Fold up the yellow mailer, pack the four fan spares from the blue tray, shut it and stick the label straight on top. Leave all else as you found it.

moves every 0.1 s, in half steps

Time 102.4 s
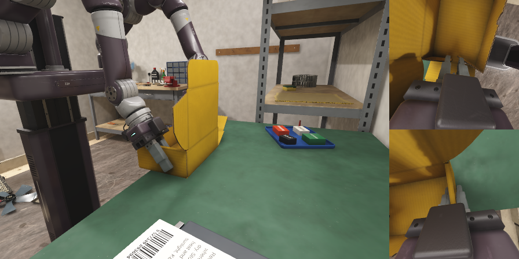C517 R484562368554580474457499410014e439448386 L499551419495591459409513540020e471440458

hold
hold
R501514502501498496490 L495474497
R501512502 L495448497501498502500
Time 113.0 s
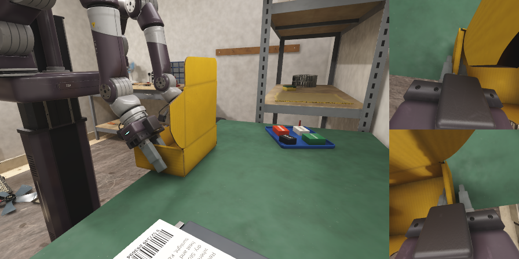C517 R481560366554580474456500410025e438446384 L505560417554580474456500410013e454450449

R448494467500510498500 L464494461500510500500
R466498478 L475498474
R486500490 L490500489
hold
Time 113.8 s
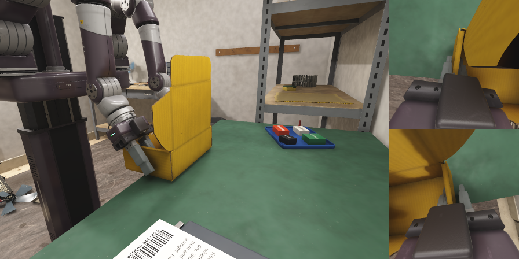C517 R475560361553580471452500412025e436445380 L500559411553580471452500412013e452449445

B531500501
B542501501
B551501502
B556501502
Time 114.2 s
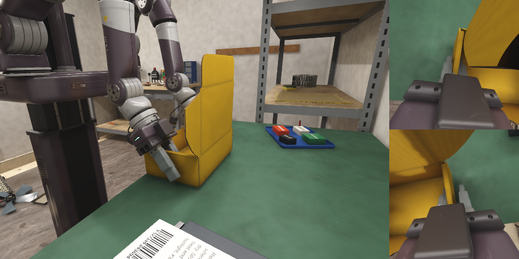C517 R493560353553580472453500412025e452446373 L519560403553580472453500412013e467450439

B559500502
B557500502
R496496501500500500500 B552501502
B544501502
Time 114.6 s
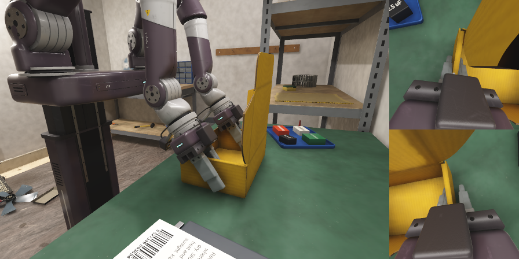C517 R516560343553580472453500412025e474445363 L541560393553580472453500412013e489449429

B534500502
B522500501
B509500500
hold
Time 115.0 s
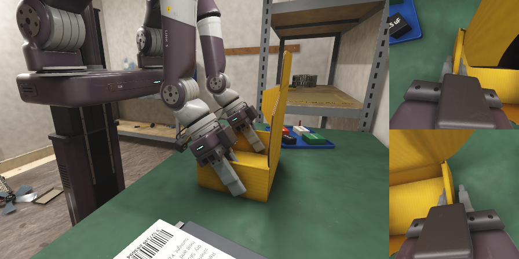C517 R523560340553580472454500411025e483445359 L548560391553580472454500411013e498449425

hold
hold
hold
hold
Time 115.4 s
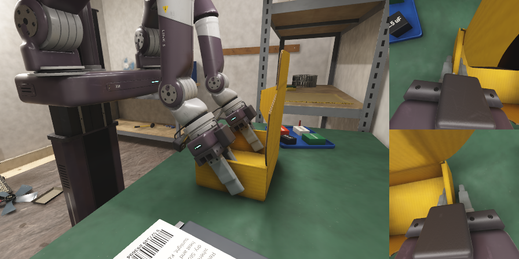C517 R522560340553580472454500411025e483445359 L547560391553580472454500411013e498449425

hold
hold
hold
R498498501
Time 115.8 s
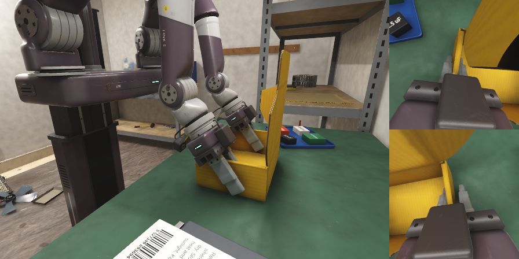C517 R522560340553580472454500411025e483445359 L547560391553580472454500411013e498449425

hold
R500502500 L500504500
R498510501 L498510501
R498512501 L498512501
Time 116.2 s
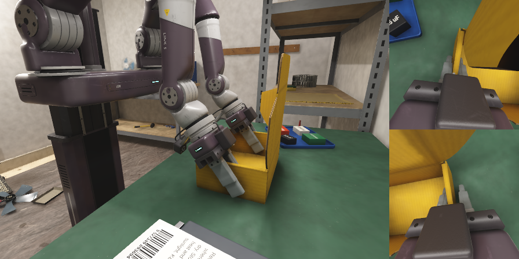C517 R522562340553580472454500411025e484446359 L547561391553580472454500411013e499451424

hold
R498502500500500500520 L498500501500500498531
hold
hold
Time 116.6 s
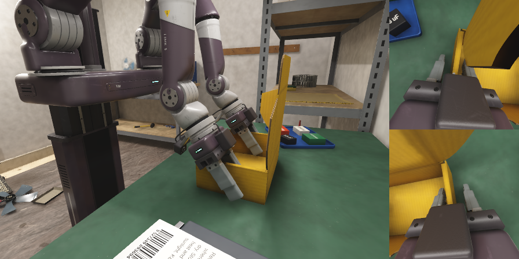C517 R522562340553580472453500411044e484447359 L547562391553580473454500411044e499451424

hold
R488488505 L490488506
R474464512 L474464514
R461444516 L466442523
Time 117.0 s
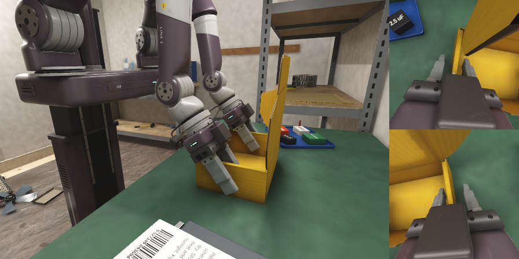C517 R519557342553580472454500411044e483444359 L544557393553580473454501411044e497448425

R452436511 L464436532498500500500
R450438503 L468440542
R448440494 L474440549
R446448477500494500500 L490446561499496504516
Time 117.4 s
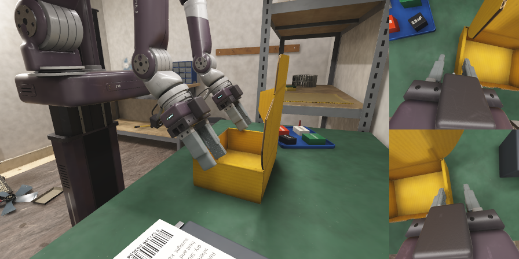C517 R508545342554580473454500411044e474431360 L538544402553580472454499411044e491435433

R445462456500480498500 L510458580496486507500
R446472442499472496500 L526468588493480511522
R445476438497470495500 L535472586493478513500
R445476438496470493500 L552484566497480514500
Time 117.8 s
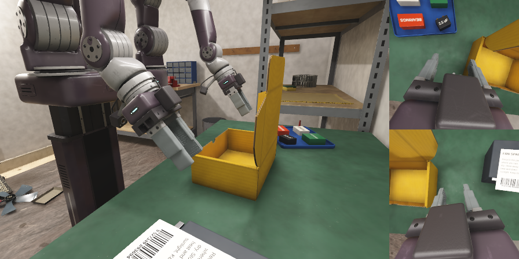C517 R498539331559578482470500405044e460425344 L543538418550582474464492407073e490428447

R444474440492470490500 L577500531503484515500
R446474440491472488500 L596510504507486516500
R449474439489472485500 L602514495508488516500
R449474437488474483500e454502469 L602514495507490516500e576534483
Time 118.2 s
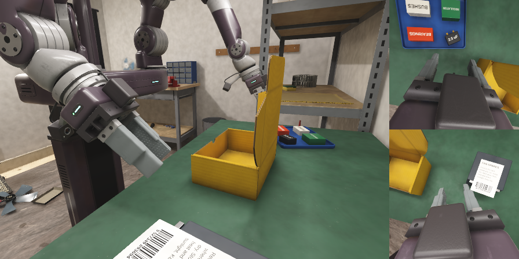C517 R487534317569572491491495400044e442424330 L561540420543589482475492404073e501432446

R447474436484474482500e421510453 L601512497507492516500e575538485
R456478453487480485500e439508461 L601512499507492516500
R476488480494490492500 L601512497505492514500
L600514495505492514500
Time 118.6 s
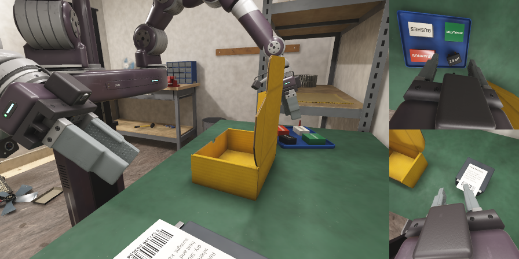C517 R478530307577564495504487401044e430425323 L585543418531594489482494402073e516442444

L604514494505492515500
L579510496504494511500
L537504500501498504500
R496498501 L508498502
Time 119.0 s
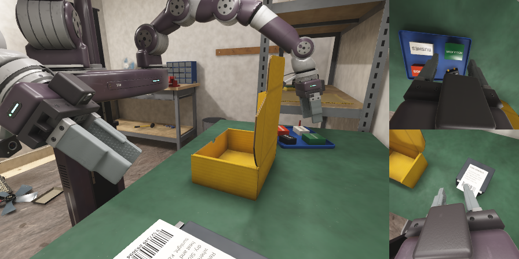C517 R479530307576564495504487401044e430425323 L598545417524597492485495401073e527456442

hold
hold
hold
hold
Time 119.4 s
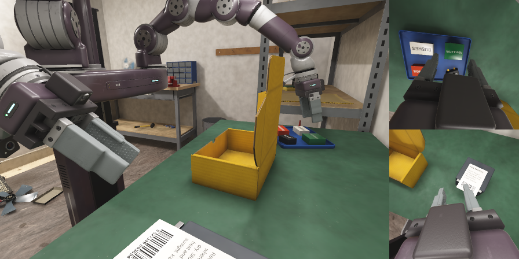C517 R478530307576564495504487401044e430425323 L598545417525597492485495401073e527456442

L501498502
hold
hold
hold
hold
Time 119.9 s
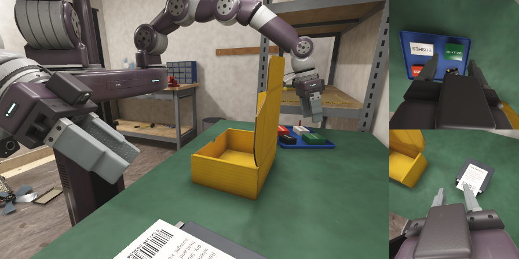C517 R478530307576564495504487401044e430425323 L598545418525597492485495401073e527456442

L505536497500492502500
L510570494498488501500
L509576498498490501500
L504558499498494500500
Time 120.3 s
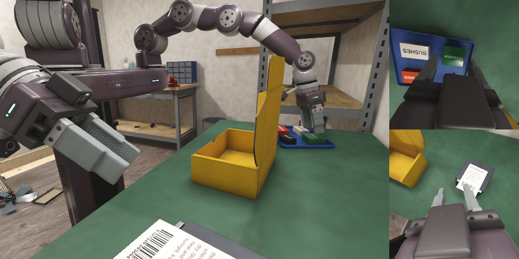C517 R479530307576564495504487401044e430425323 L600556416524597492491494401073e529466441

L500540502
L498522501
L498510501
hold
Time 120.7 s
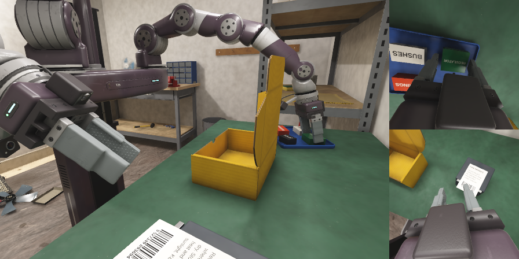C517 R478530307576564495504487401044e430425323 L600562416524597492493494400073e530472441

hold
L499498504500500500495
L497498503
L498498501500500500495
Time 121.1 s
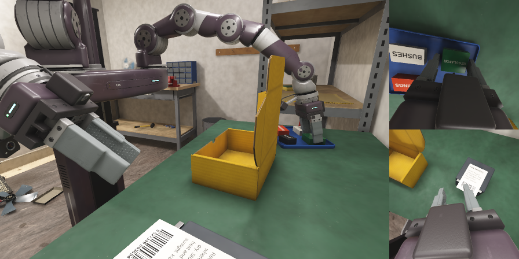C517 R479530307576564495504487401044e430425323 L600563416524597492493494400068e530472441

hold
L500498502500500500495
hold
L498498501498500500495
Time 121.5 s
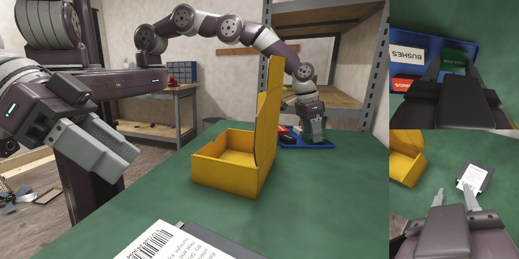C517 R478530307576564495504487401044e430425323 L600563416524597492493494400060e530472441

L498498501
hold
L498498501500500500505
L498494501
L500474502
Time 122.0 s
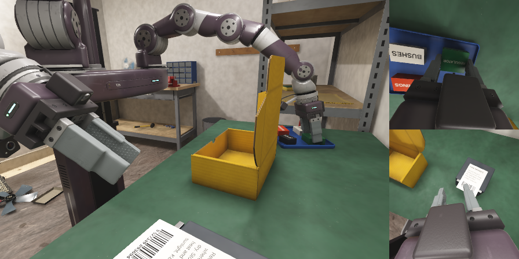C517 R478530307576564495504487401044e430425323 L600562416524597492492493400059e530471441

L500452502
L500440502
L498440501
L498462501
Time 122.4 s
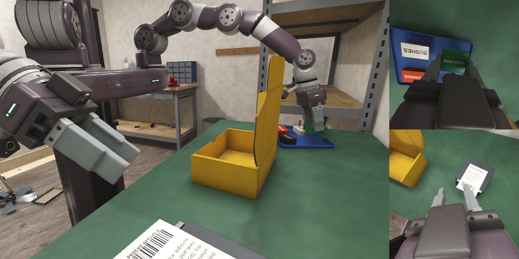C517 R478530307576564495504487401044e430425323 L600552416525597492492493401059e529463441

hold
hold
hold
hold
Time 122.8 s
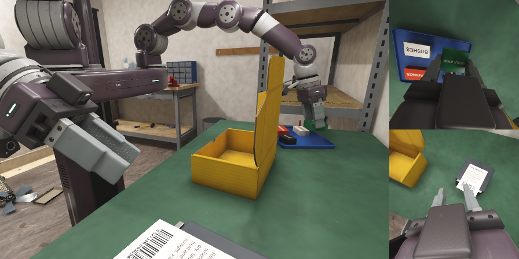C517 R479530307576564495504487401044e430425323 L600550416524597492492493401059e529462441

hold
L497496503
L495496503
hold
L498498501
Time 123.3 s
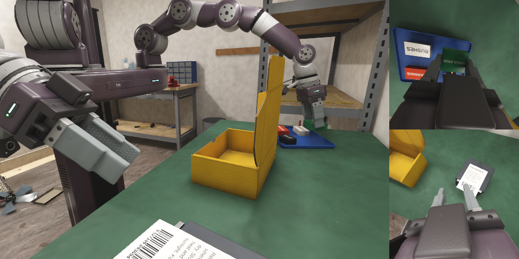C517 R478530307576564495504487401044e430425323 L600550416524597492492493401059e528461441

hold
hold
L452486503502500500500
L404476504502502500500
L382468505501502502500
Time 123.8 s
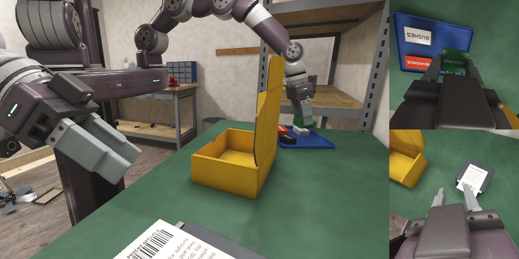C517 R479530307576564495504487401044e430425323 L591548417525597492492494400059e523451441

L382472505501504504500
L386474506503504505500
L386476504503506505500
L387476500501506504500
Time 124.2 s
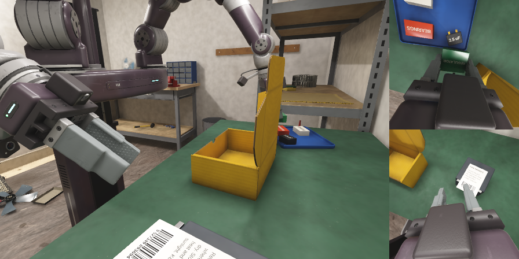C517 R479530307576564495504487401044e430425323 L564542417523597493488495401059e510436441

L389478492501510504500
L393482473503516505500
L402488452503520503500
L416496431501524502500
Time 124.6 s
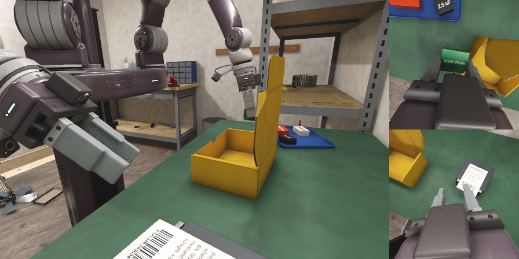C517 R478530307576564495504487401044e430425323 L544539412521598492479497402059e498427439

L426498415501526504500
L441500404501528504500
L458500398501526502500
L478500392500522502500
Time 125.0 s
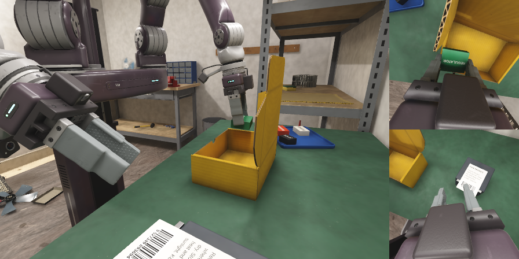C517 R478530307576564495504487401044e430425323 L531539389517598491459499409059e492429428

L493502391500518502500
L504512398500512500500
L508526414500510500500
L507552444
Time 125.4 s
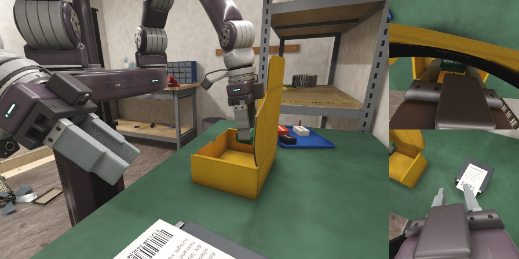C517 R478530307576564495504487401044e430425323 L532542371515598491452500412059e494438416

L502574474
L500582492
L500574500
L500552502
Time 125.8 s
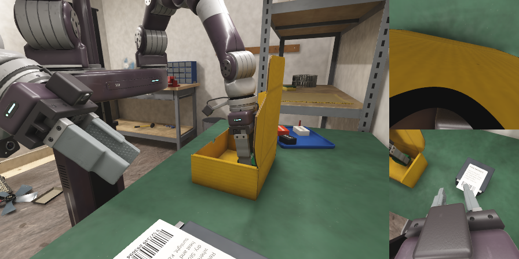C517 R478530307576564495504487401044e430425323 L533560367515598491451499413059e497451410

L498528501498500500510
L498510501
hold
hold
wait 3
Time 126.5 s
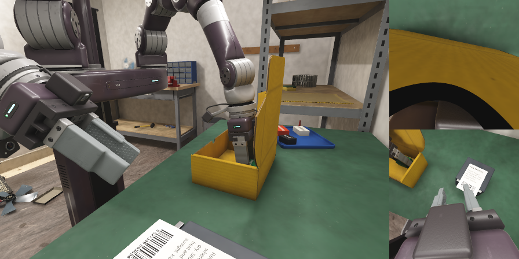C517 R478530307576564495504487401044e430425323 L532562367515598490451499413069e497454410

L500460502
L500420502
L499402504500502500500
L497404512502506500495
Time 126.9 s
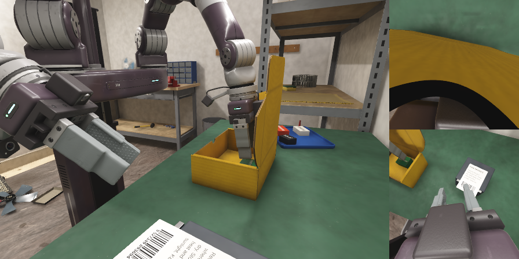C517 R478530307576564495504487401044e430425323 L532550367515598489451498413069e495444413

L493428531504514501500
L485460554504522501495
L479484571504528499500
L478496583506532499495
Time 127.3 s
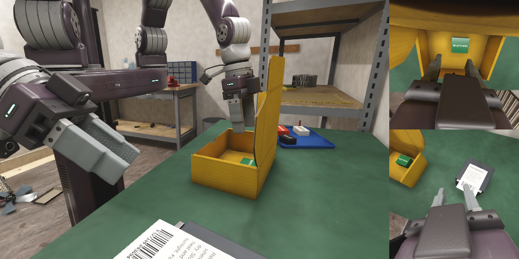C517 R478530307576564495504487401044e430425323 L530539376514598489439500421059e492433420

L483500589506534499500
L494502593506534501500
L510502599506530501500
L528500601506528501500
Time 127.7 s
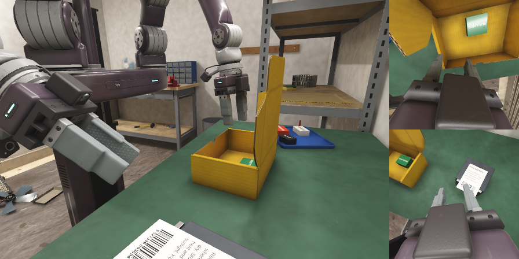C517 R478530307577564495504487401044e430425323 L529540395512599490422503438054e493427430

L545498597506526499500
L559498590506524499497
L569502582504524499497
L577504576504526499500
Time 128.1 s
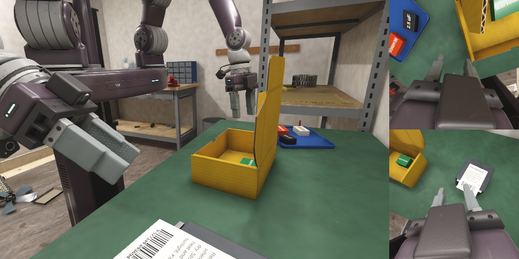C517 R478530307576564495504487401044e430425323 L541540414510599491411505454051e500427440

L580506568504528499500
L584510563502528499500
L585514559502530499500
L587516558502532499500
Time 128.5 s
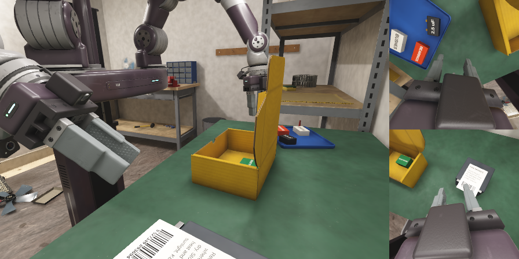C517 R478530307576564495504487401044e430425323 L558542427508599491404505474051e511433447

L588516556501534496500
L586518555501534496500
L586518555501534496500
L580516554501534496500
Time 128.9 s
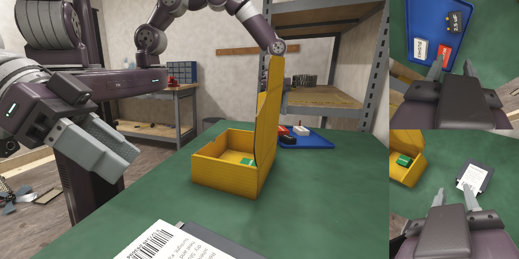C517 R478530307576564495504487401044e430425323 L577546438506599490400506498051e522443454

L551508535501522496500
L519502515
hold
L496498499500500498500
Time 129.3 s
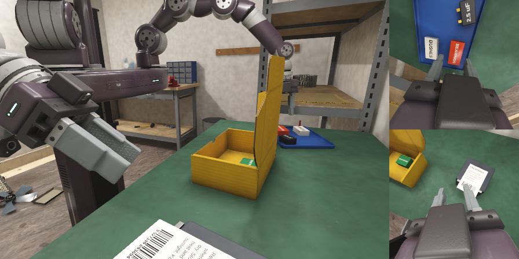C517 R479530307576564495504487401044e430425323 L583547442507599489401508508051e525448456

L498504500
L502530500
L502554500
L500558500
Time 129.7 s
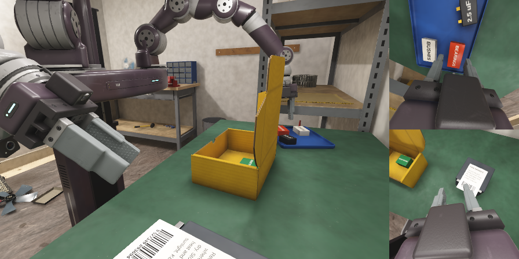C517 R478530307576564495504487401044e430425323 L584554442507599489401508508051e527453456

L500544500
L498528501499502498500
L498514501
L498504501
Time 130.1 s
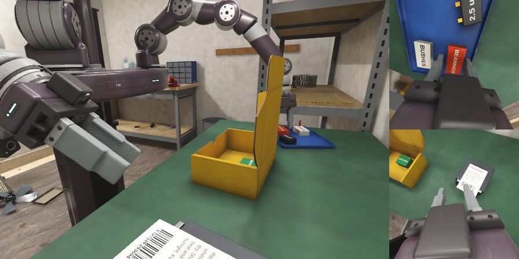C517 R479530307576564495504487401044e430425323 L584561442507599489401508509051e528458456

hold
hold
L500498502500500500495
hold
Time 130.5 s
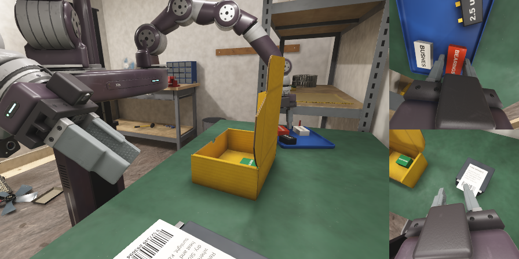C517 R479530307576564495504487401044e430425323 L584561442507599489401509509046e528458456

L498498501500498500495
hold
L498498501500500500495
hold
hold
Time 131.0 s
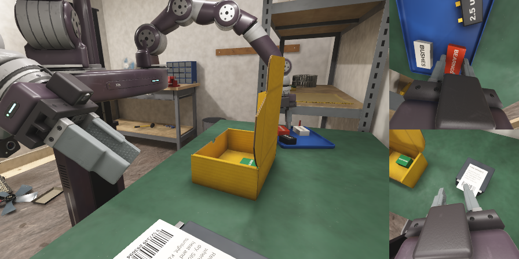C517 R479530307576564495504487401044e430425323 L584561442507599489401508509040e528458456

hold
L500496500500500500495
L500474500
L500452502
L498440501
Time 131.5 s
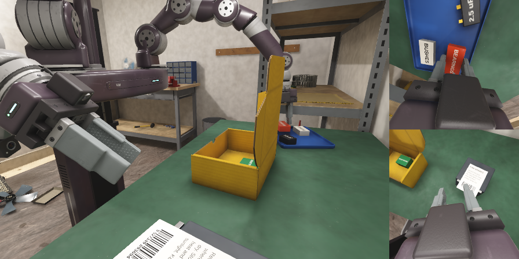C517 R479530307576564495504487401044e430425323 L584555442508599489401509509040e527454456

L498442501
L498462500
hold
L500498502
